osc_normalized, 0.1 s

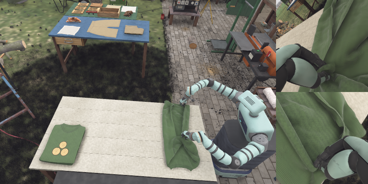R 649 -199 48, -43 -1 -91, 91 1 -43, 0, tips 11 47 98, 18 42 103, 7 50 107. L 702 183 84, 0 -1 -100, -68 73 -1, 0, tips 13 -38 103, 19 -48 105, 4 -44 104. Base. Camera 1108 909 1372, 1 -69 -73, -100 -6 4

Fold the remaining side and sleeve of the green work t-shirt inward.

[0.012, -0.002, -0.019, -0.003, 0.027, 0.000, 1.00, 0.000, 0.000, 0.000, 0.000, 0.000, 0.000, 0.000, 0.000, 0.000, 0.024, 0.000, -0.031, -0.001, -0.002, 0.025, 1.00, 0.000, 0.000, 0.000, 0.000, 0.000, 0.000, 0.000, 0.000, 0.000, 0.000, 0.000, 0.000]
